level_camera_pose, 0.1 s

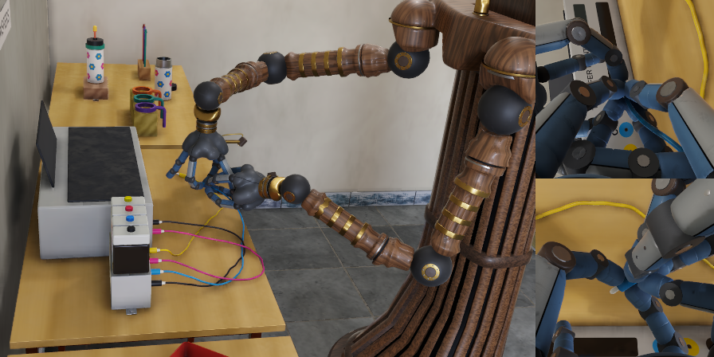R -115 888 1881, 0 100 0, -52 0 -86, 9, tips 0 -14 162, 116 0 177, 0 15 162, -124 0 174. L -87 877 1864, -83 27 49, 53 68 51, 3, tips 0 11 179, 11 0 180, -1 -11 179, -13 -1 179. Base. Camera 959, 4 41 91, 100 -9 0
R471722720500600500448500414009t500500500i500500500m500500500r500500500 L478719716417527549553568551003t500500500i500500500m500500500r500500500 B500500500

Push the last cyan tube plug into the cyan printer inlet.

Rt500499500i501500500m500501500r499500500 L478719716417527549553568551000t500492495i486500492m501512493r512501493
